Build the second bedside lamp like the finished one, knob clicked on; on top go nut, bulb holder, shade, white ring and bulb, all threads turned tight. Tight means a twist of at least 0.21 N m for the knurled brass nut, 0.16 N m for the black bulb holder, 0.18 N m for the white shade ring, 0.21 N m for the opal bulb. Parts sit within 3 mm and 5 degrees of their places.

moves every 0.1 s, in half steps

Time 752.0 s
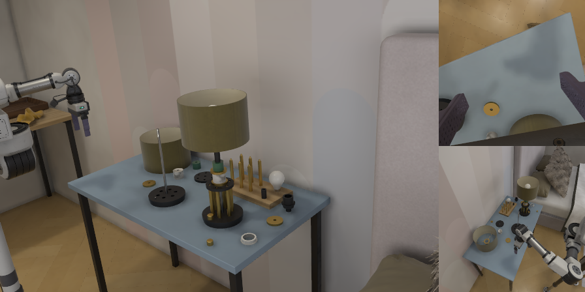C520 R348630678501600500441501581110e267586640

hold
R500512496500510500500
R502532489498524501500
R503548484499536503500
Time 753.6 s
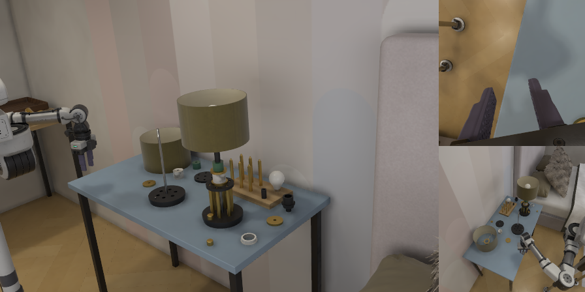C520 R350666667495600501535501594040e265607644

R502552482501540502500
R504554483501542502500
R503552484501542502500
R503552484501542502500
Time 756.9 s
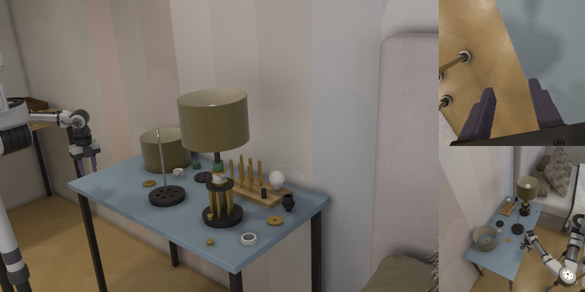C520 R354667658495600505580501560040e267597642

B511469512
B513465515
B514461517
B515458518
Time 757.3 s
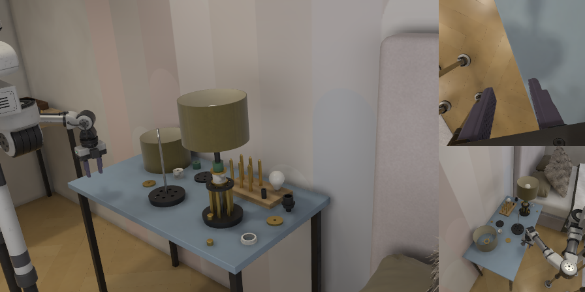C520 R361667653495600505577501564040e275597634

B515456518
B515456518
B515457518
B515459517
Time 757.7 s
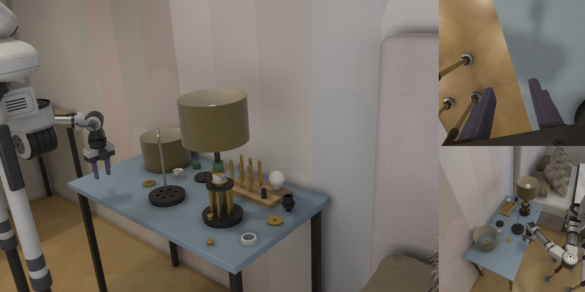C520 R371667646495600505574501568040e286597623

B514462516
B512466514
B510471512
B508477510
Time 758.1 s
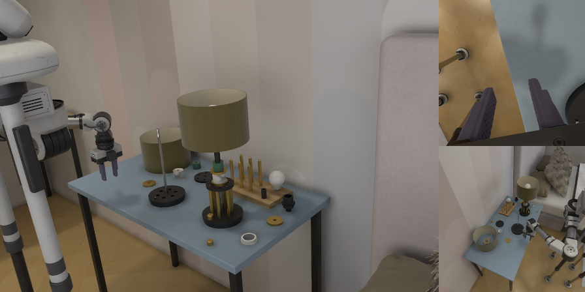C520 R379667642494600505571501570040e295597615

B506483508
B504489505
hold
hold
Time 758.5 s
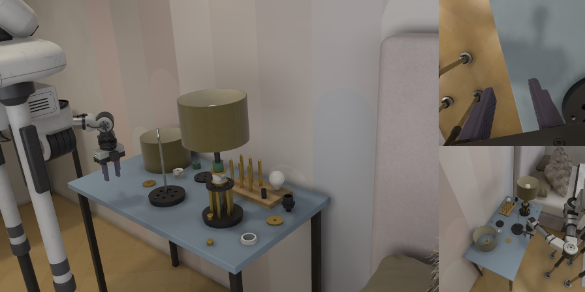C520 R381667641494600505570501571040e299597612

hold
hold
hold
R516504485501486502500
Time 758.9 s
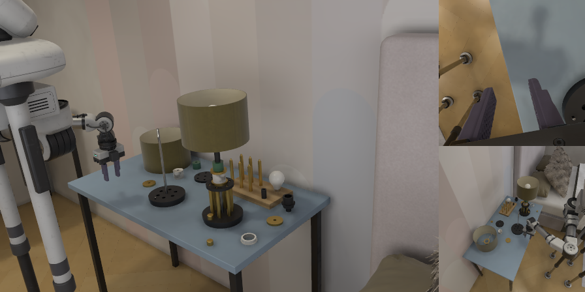C520 R381667641494600505570501572040e298597612

R530508472503470503500
R542512463504462505500
R543514460504460505500
R543514460502458506500
